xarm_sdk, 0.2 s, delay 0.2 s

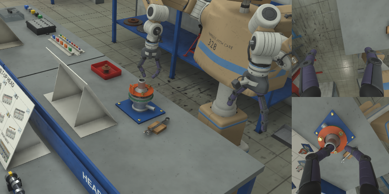R 340 -199 197, 0 0 -100, -79 61 0, 26, tips 0 -24 146, 0 19 147. L 372 428 382, 0 0 -100, 0 -100 0, 126, tips 0 75 146, 0 -74 147. Base. Camera 1099 991 961, -45 -72 -53, -86 50 6
right.set_servo_cartesian([339.7, -199.0, 196.9, -179.9, -0.1, -127.8])
right.set_gripper_position(177)
right.move_thumb(0.0, -24.1, 146.4)
right.move_index(0.0, 18.7, 146.7)
left.set_servo_cartesian([371.9, 427.9, 381.8, 179.9, 0.1, 0.0])
left.set_gripper_position(850)
left.move_thumb(0.0, 74.5, 146.0)
left.move_index(0.0, -74.1, 146.5)
base.move(0.0, 0.0, 0.0)

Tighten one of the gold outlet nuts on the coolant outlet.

right.set_servo_cartesian([329.9, -209.4, 192.0, -179.9, -0.2, -141.2])
right.set_gripper_position(84)
right.move_thumb(0.0, -16.1, 144.4)
right.move_index(0.0, 10.0, 143.6)
left.set_servo_cartesian([371.8, 428.0, 381.8, 179.9, 0.1, 0.0])
base.move(-0.1, 0.1, 0.0)
